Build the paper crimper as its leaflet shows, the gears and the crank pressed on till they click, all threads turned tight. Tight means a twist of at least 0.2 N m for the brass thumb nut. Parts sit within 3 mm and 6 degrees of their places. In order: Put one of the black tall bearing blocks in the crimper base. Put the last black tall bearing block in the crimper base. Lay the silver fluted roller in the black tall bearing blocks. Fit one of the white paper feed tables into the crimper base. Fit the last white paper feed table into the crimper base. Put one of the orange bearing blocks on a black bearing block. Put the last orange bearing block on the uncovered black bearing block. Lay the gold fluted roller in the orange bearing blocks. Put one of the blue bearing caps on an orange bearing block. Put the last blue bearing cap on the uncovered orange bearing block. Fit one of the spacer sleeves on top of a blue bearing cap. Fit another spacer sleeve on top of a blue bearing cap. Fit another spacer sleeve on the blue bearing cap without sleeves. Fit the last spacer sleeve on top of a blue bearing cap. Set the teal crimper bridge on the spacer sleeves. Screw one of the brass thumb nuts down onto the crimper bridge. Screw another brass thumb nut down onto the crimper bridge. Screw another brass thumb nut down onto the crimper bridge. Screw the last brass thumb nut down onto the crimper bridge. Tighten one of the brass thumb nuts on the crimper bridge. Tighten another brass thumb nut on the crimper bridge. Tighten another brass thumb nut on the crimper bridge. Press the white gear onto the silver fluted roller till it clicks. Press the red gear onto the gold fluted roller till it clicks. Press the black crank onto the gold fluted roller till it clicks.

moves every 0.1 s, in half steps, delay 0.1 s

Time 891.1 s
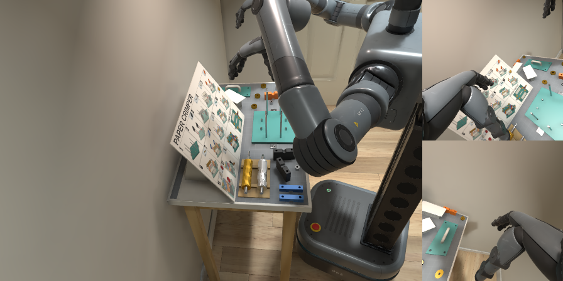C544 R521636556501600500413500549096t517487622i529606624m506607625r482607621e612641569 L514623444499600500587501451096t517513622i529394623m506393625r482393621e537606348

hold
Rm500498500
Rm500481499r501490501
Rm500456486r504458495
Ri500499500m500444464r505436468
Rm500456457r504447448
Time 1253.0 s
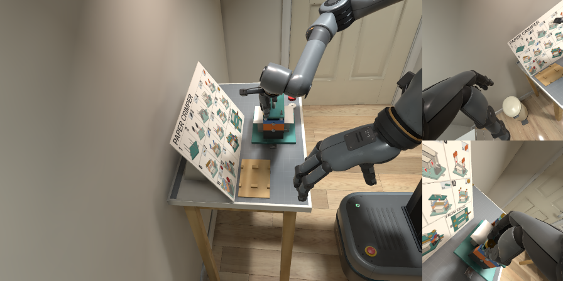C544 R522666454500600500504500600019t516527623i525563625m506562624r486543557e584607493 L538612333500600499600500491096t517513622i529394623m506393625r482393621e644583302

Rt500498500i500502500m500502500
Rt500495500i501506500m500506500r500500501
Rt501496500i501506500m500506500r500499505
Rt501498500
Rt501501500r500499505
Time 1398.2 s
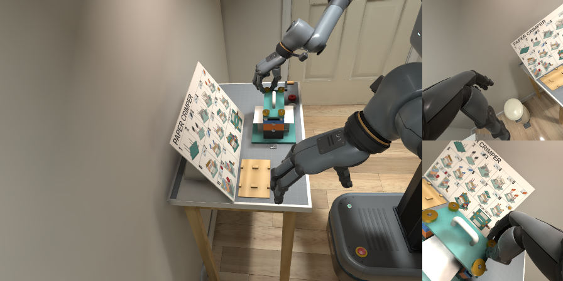C544 R528666486498600500400498499017t516530623i525562625m506564625r487542557e618604551 L528612333500600499600500491096t517513622i529394623m506393625r482393621e633583302

R498502504500534500500t503506499e485516488
R500500504500532500500 L502498500
R500500502502532500500t503511497i500495498m500495498
R500502500502532498500t503516496i499492498m500494498
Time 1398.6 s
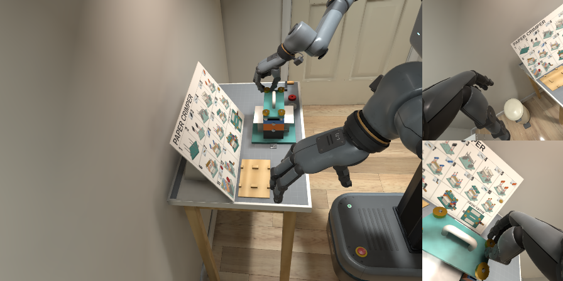C544 R528666487498600500403498523018t517529624i525564625m506562624r486543557e615608548 L528612333500600499600500491096t517513622i529394623m506393625r482393621e633583302

R500500500500532498500t502511497i499494498m500497499
R500500500500530500500t503513496i499493498m500496498
R500500502500518500500t504514496i499492498m500495498
R500500502t504515496m500494498
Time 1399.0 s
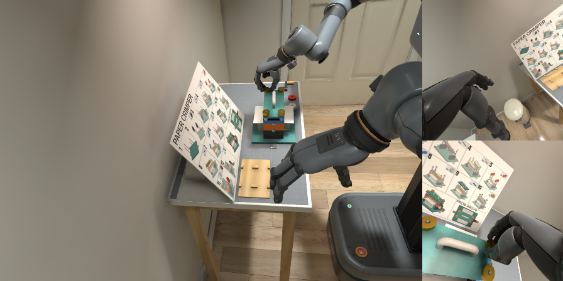C544 R528666487498600501410498544016t516530623i525563624m506563624r486543557e612613544 L528612333500600499600500491096t517513622i529394623m506393625r482393621e633583302

Rt505518494i499491497m500492497
Rt505517495m500493497
Rt504513497i499494498m500495498
Rt501504499i500498499m500498499 L500500500
Rt500499500i500501500m500501500
Rt500499500i500502500m500502500
Rt500498500i500502500m500502500
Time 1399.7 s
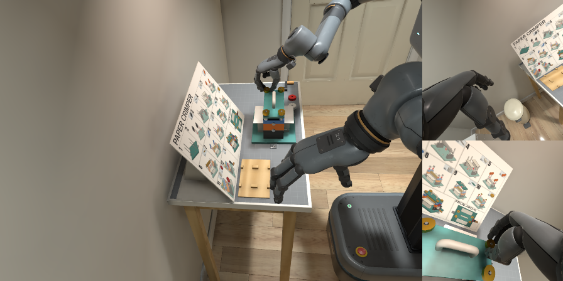C544 R527666487498600501410498544019t515528623i525564624m506564624r486543557e611613544 L528612333500600499600500491096t517513622i529394623m506393625r482393621e633583302

Rt500498500i500502500m500503500
Rt501495500i501506500m500506500r500499502
Rt501495500i501507500m500506500r500499505
Ri500505500r500499505
Rt501498500r500499506
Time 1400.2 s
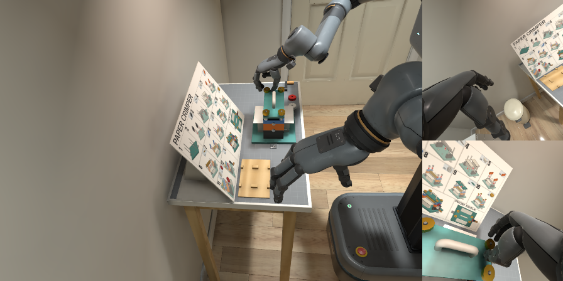C544 R528666487498600501410498544032t516522623i526571624m506570624r487541561e611613544 L528612333500600499600500491096t517513622i529394623m506393625r482393621e633583302

R500496500r500499505
R500480500500498500500r500499504
R500464500500490500500m500501500
R498466500500470500500r500500501
